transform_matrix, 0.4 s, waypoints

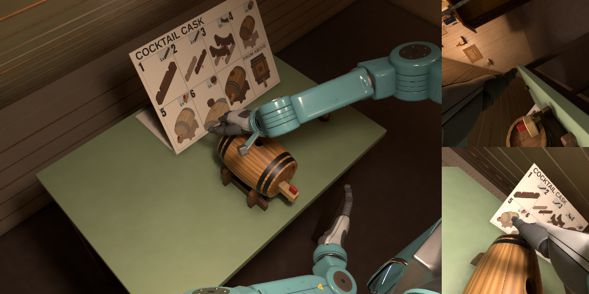R 575 -32 880, 0 0 -100, 98 -18 0, 0, tips 64 95 80, 23 80 105, 4 84 111. L 351 -48 839, 93 -21 -30, 20 98 -5, 29, tips 63 -99 76, 26 -141 100, 4 -146 109. Base. Camera 143 437 1705, 44 -42 -80, -68 -73 1
right matrix: 0.182 0.983 0.000 0.575 0.983 -0.182 0.000 -0.032 0.000 0.000 -1.000 0.880; gripper: 0.000; thumb: 0.064 0.095 0.080; index: 0.023 0.080 0.105; middle: 0.004 0.084 0.111
left matrix: -0.301 0.201 0.932 0.351 0.012 0.978 -0.207 -0.048 -0.953 -0.051 -0.297 0.839; gripper: 0.029; thumb: 0.063 -0.099 0.076; index: 0.026 -0.141 0.100; middle: 0.004 -0.146 0.109
base: 0.000 0.000 0.000

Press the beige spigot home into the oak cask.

left matrix: -0.301 0.201 0.932 0.351 0.012 0.978 -0.207 -0.047 -0.954 -0.051 -0.297 0.839; gripper: 0.000; thumb: 0.042 -0.065 0.089; index: 0.016 -0.057 0.127; middle: 0.005 -0.047 0.094
